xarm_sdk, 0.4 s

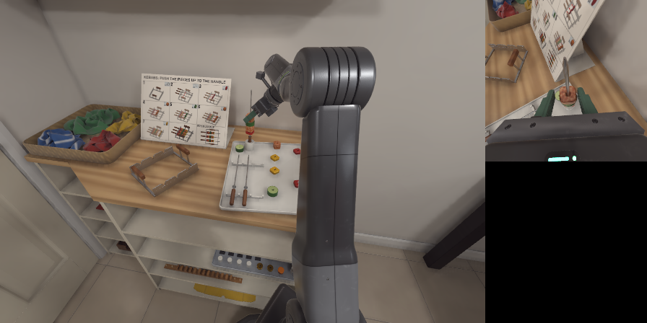R 503 517 285, -10 66 -74, 99 15 0, 44. Base. Head 40 39. Camera -103 57 673, 60 49 -63, 64 -77 0
arm.set_servo_cartesian([502.6, 517.5, 284.7, 179.8, -41.9, 98.9])
arm.set_gripper_position(341)
base.move(0.0, 0.0, 0.0)
head.move(39.6, 39.0)

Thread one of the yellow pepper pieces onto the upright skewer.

arm.set_servo_cartesian([503.3, 513.1, 285.7, 179.8, -41.9, 98.9])
head.move(39.5, 39.0)
